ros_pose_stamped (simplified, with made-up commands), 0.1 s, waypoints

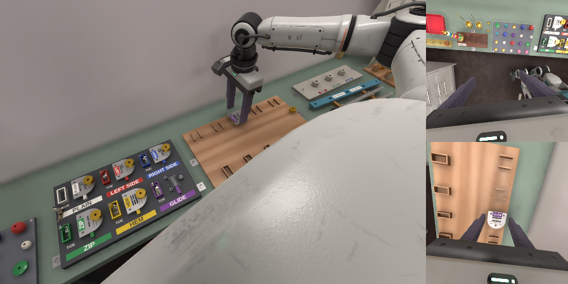R 440 -440 35, 1 0 -100, 98 -22 1, 66. L 357 421 304, 0 0 -100, 0 -100 0, 128. Base. Head -42 52. Camera 126 -50 510, 46 -41 -79, -67 -74 0
right_pose: {position: {x: 0.4397, y: -0.4396, z: 0.0354}, orientation: {x: 0.780, y: 0.626, z: 0.002, w: 0.002}}
right_gripper: {position: 0.0663}
left_pose: {position: {x: 0.3570, y: 0.4207, z: 0.3041}, orientation: {x: 1.000, y: 0.001, z: 0.001, w: 0.000}}
left_gripper: {position: 0.1280}
base: {forward: 0.0000, left: 0.0000, turn_left: 0.000}
head: {pan: -0.735, tilt: 0.909}

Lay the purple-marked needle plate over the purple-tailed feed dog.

right_pose: {position: {x: 0.4398, y: -0.4395, z: 0.0282}, orientation: {x: 0.780, y: 0.626, z: 0.001, w: 0.002}}
left_pose: {position: {x: 0.3571, y: 0.4207, z: 0.3041}, orientation: {x: 1.000, y: 0.001, z: 0.001, w: 0.000}}
base: {forward: 0.0000, left: 0.0000, turn_left: -0.001}
head: {pan: -0.732, tilt: 0.909}
